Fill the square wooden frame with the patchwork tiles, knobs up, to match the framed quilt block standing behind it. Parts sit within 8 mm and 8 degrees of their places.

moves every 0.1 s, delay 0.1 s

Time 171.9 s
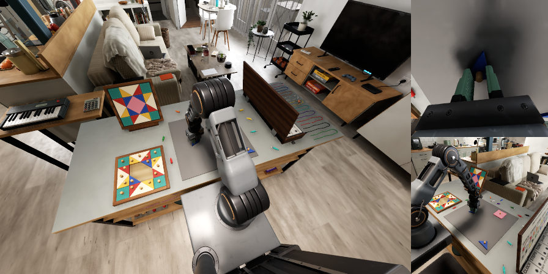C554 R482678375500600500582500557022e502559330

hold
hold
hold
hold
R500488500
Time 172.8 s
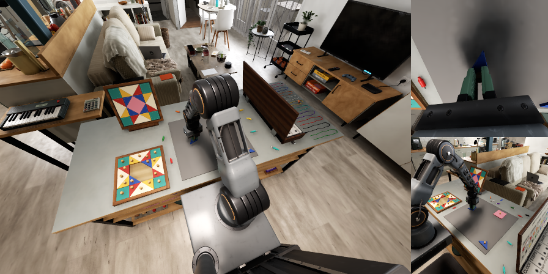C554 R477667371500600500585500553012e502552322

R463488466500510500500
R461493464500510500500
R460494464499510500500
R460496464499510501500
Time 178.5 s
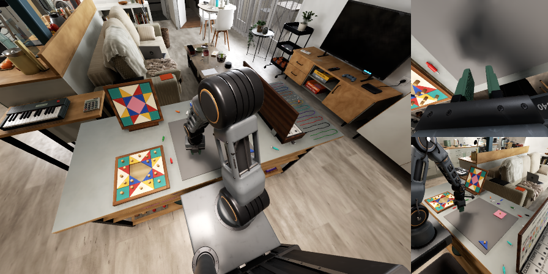C554 R487662347500600500600501505026e509541307

R554502514501505499500
R553502512501505499500
R554503511500504499500
R554504510500504499500
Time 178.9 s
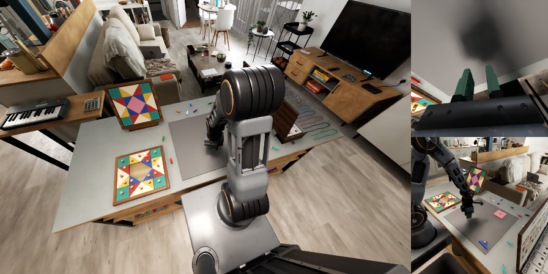C554 R510662353500600500600500497026e519540309

R555505509500505499500
R555505508500505500500
R555505507500504500500
R556505506500504499500
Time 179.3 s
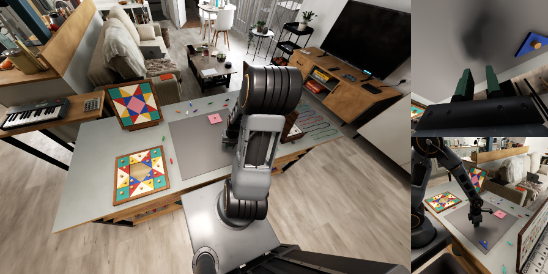C554 R537664357499600500599501490026e533542314

R555507505500504499500
R547516503500504499500
R536523502500504499500
R520517501
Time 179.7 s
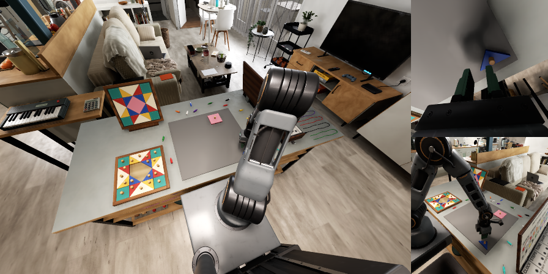C554 R556668358499600500599501484026e541546317

hold
hold
R500500501
hold
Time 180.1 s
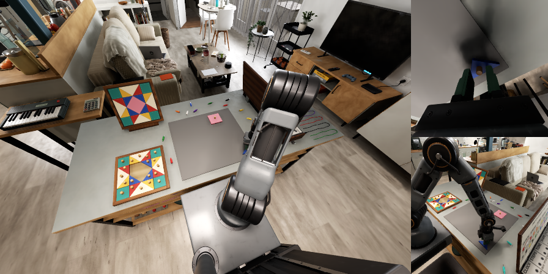C554 R561672358500600500598500483026e545549320

hold
hold
R500500501
hold
hold
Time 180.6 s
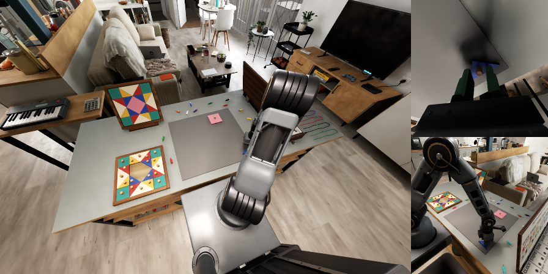C554 R561673358500600500598500483026e545549320

hold
R500510499
R499519498500500500474
R499514499
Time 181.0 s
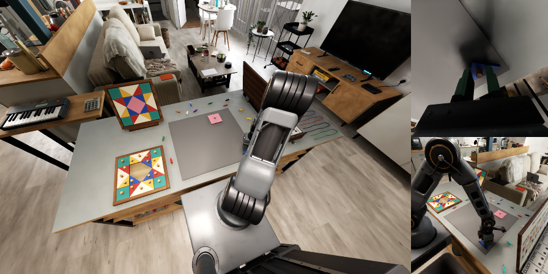C554 R561677358500600500598500483026e546551323

R500504500
hold
R500500500
hold
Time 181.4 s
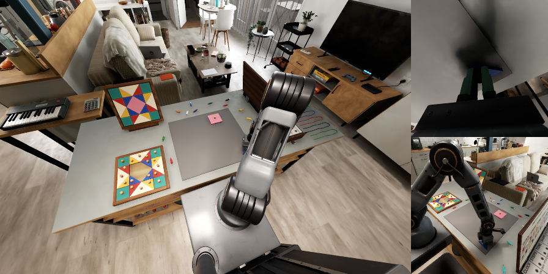C554 R561678358500600500598500483012e546552324

hold
hold
R500488500
R498477499
R486474497500497500500
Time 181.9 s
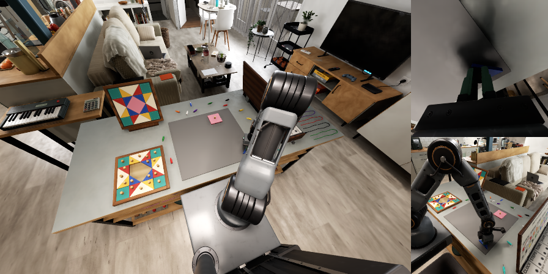C554 R561674358500600500598500483012e546551322

R472477496500495500500
R459484494500493500500
R451491492500492500500
R447495491500492501500
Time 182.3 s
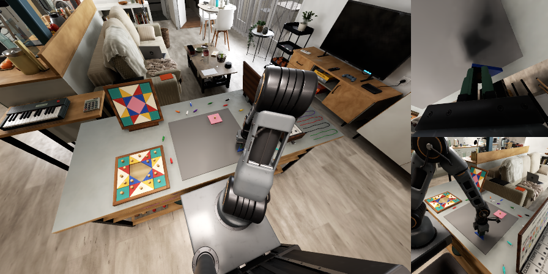C554 R547666356501600500600499491012e537544314

R446496491500493501500
R446497492500493501500
R446497492500492501500
R446497491500492501500
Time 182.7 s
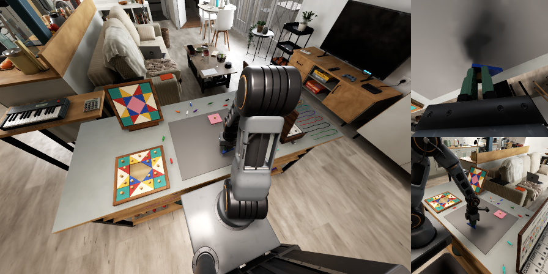C554 R524664352500600500600500502012e526540310

R446497491500492501500
R447497492499492501500
R447498492499492500500
R446499491500492500500
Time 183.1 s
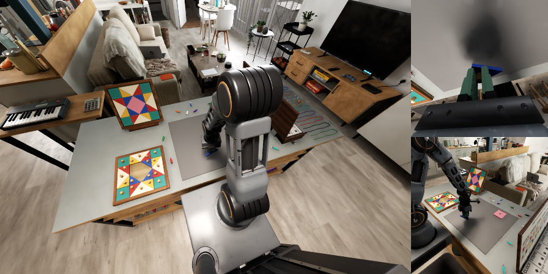C554 R501662348500600500599500514012e516540307

R445499491500492501500
R446499492500492501500
R447500492500492501500
R446501492500492501500
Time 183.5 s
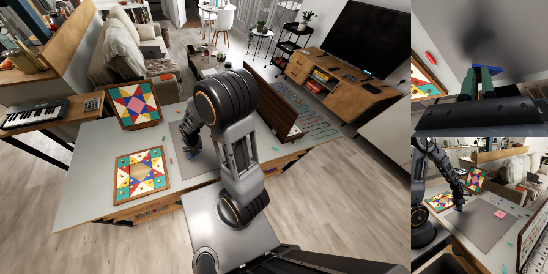C554 R475662344501600501596499528012e504542306

R445502492499492501500
R446502492499492501500
R447502491500492501500
R447503491500492500500
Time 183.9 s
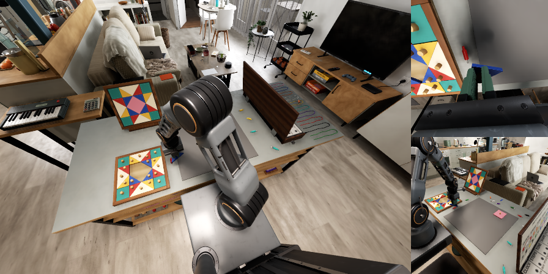C554 R454662341500600500593500538012e495545306

R446504492500493500500
R446504492500493501500
R447504492500492501500
R447504492499492501500
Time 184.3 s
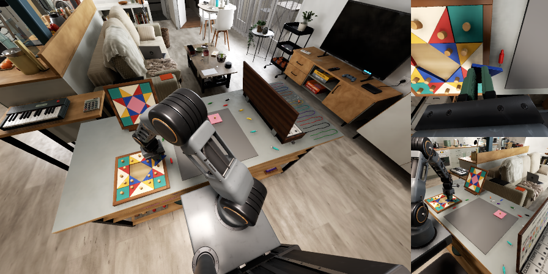C554 R428664336500600501587499550012e479555305

R447505492499492500500
R447505491500492500500
R449506491500492501500
R457509493500493501500
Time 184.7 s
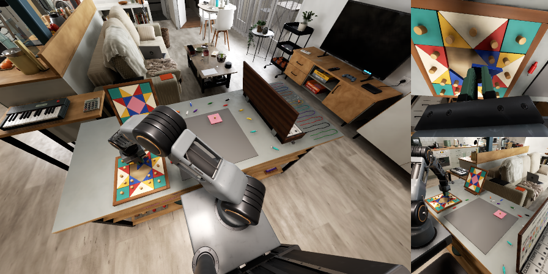C554 R408666333501600500581499558012e470564304

R467512495500494501500
R481516498
R494519500
R500513501
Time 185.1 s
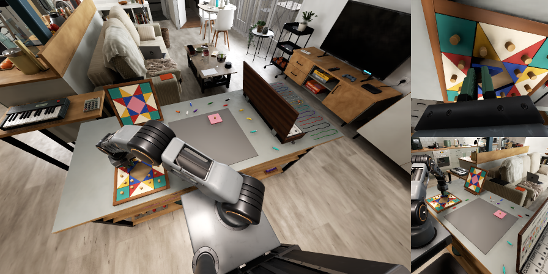C554 R396673331500600500577500564012e461577304

hold
hold
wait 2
R501504501
R500508501
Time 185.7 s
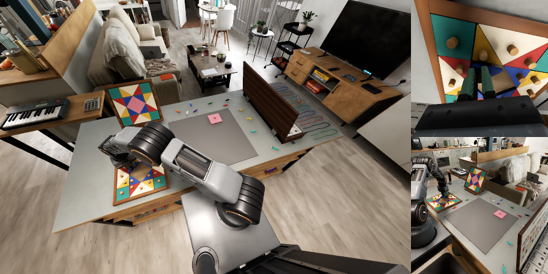C554 R396674331500600500577500564012e461577304

R499508501
R499505500
R498503500
hold
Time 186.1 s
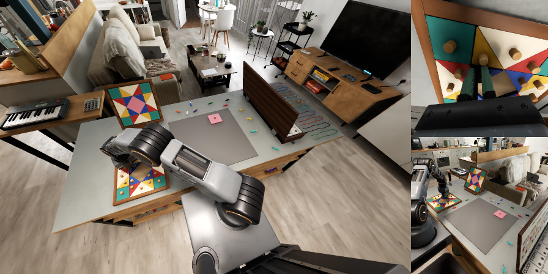C554 R395677331500600500577500564012e460580304

R499501500
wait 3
R500500500500500500510
hold
hold
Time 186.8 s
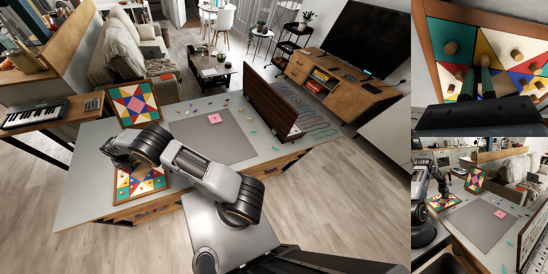C554 R395677331500600500577500564012e460580304

hold
hold
hold
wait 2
R500488500
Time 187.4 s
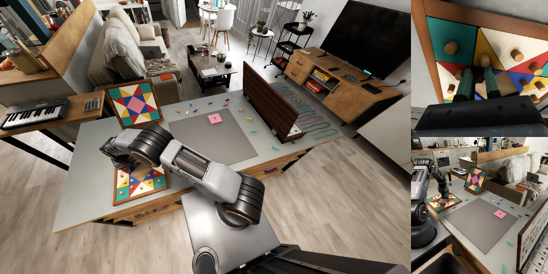C554 R395678331500600500577500564022e460580304

R501477502
R510473508
R522477517500500500504
R532484525
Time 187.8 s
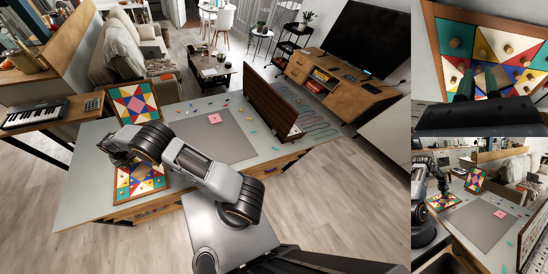C554 R396670333500600500577500564022e462575305

R538491529
R540495532
R540496532
R541496531
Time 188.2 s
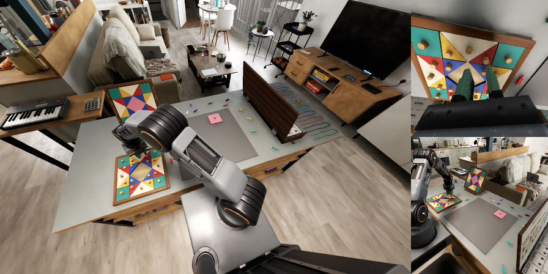C554 R414664347499600500577500564026e474564311

R541496532
R540496532
R541497532
R541497531
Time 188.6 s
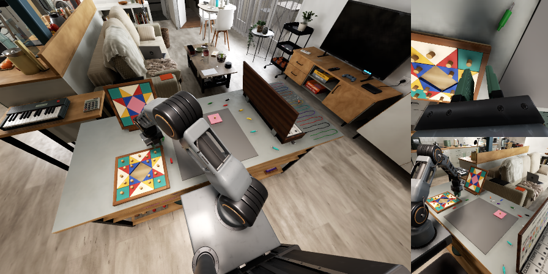C554 R432663361499600500577501564026e483560317

R540498531
R540499532
R541499532
R541500532
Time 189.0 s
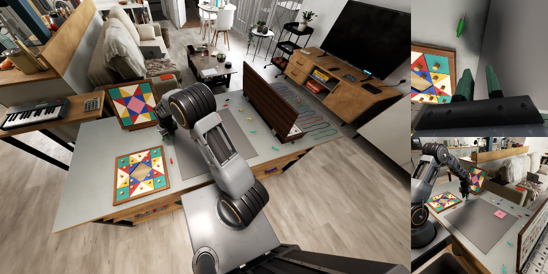C554 R450662375499600500577501564026e492559324

R540500531
R541501532
R541502532
R541503531
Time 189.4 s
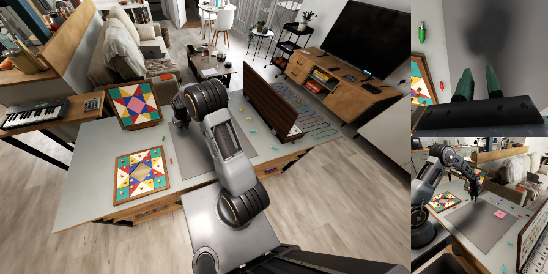C554 R466662387499600500577501564026e498560329

R541503531
R540503531
R540503532
R541504532
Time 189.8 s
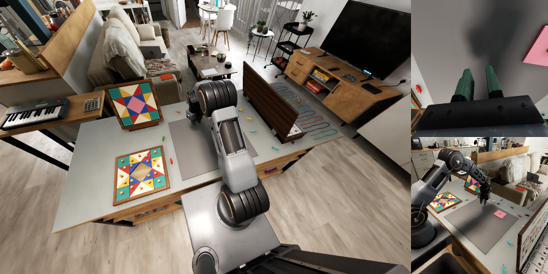C554 R486664403499600499577501564026e508566338

R541505532
R540505531
R539507530501499499500
R534515526
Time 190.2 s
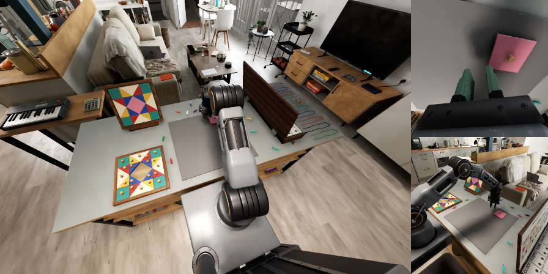C554 R502665415499600499577501564026e515572344

R526522520
R513516510
R503506503
hold
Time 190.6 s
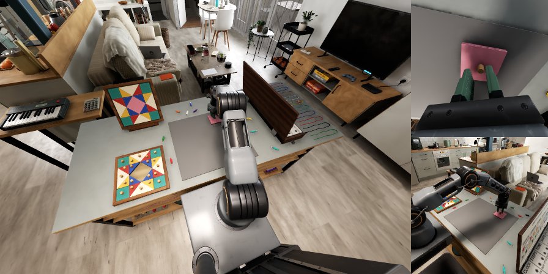C554 R513673424500600500576500565026e520583349

hold
hold
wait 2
R500499499
hold
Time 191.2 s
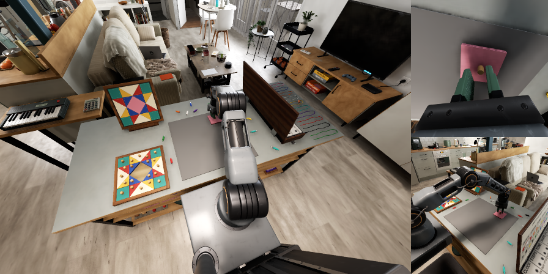C554 R513673424500600500576500565026e520582349

hold
hold
R501510501
R502519501500500500474
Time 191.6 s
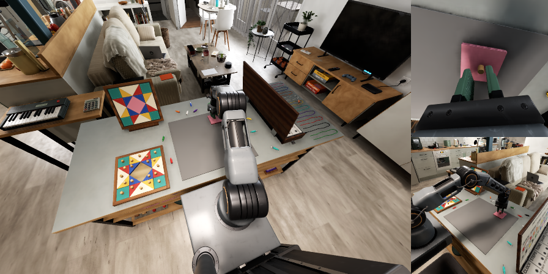C554 R513673424500600500576500565026e520582349

R501515500
R500504500
R500500500
hold
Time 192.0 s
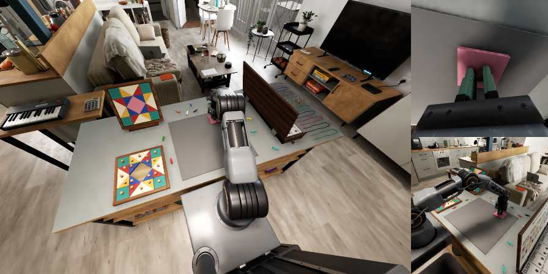C554 R514678424500600500576500565013e520586351

hold
hold
hold
R500489500
R499477498
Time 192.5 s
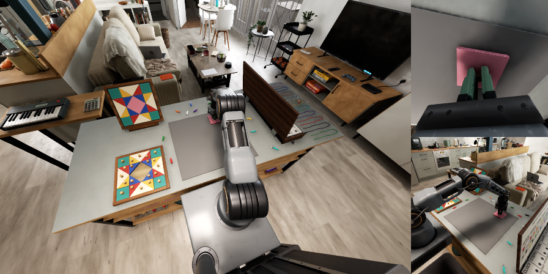C554 R514677424500600500576500565012e520586350

R490472490500498500500
R479475481500495500500
R469482472500493500500
R464490466500492500500
